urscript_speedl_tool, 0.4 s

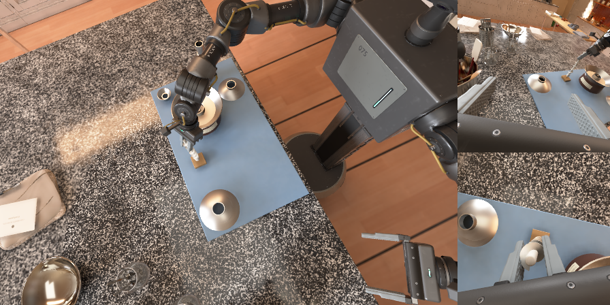R -230 801 306, -25 92 -30, -77 0 64, 26. L 289 626 -75, -92 38 10, 8 -7 99, 110. Camera 1031, -8 94 32, 100 8 0

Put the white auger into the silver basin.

speedl(in_tool([0.002, 0.059, -0.196, -0.02, 0.00, 0.04]), a=5) # right
rq_move(220) # right
speedl(in_tool([0.000, 0.000, 0.000, 0.00, 0.00, 0.00]), a=5) # left
rq_move(0) # left
